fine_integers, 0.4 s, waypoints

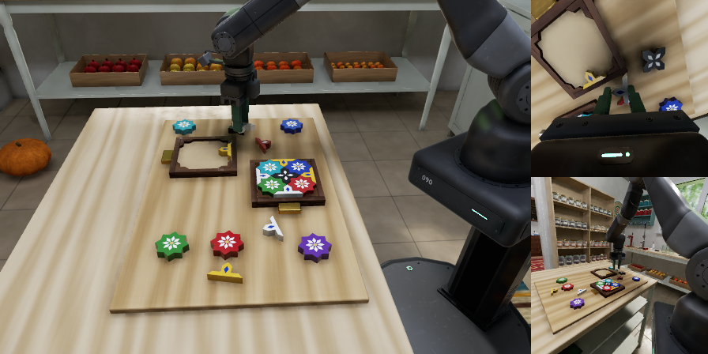R 443 -435 82, -1 1 -100, -77 -64 0, 30. Base. Camera 839 335 566, -42 -68 -60, -86 51 1
44326,-43548,8159,-28373,13397,150,2980,0,0,0

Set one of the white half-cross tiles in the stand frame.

51815,-47359,6654,-30366,7739,53,19,-19,-7,1
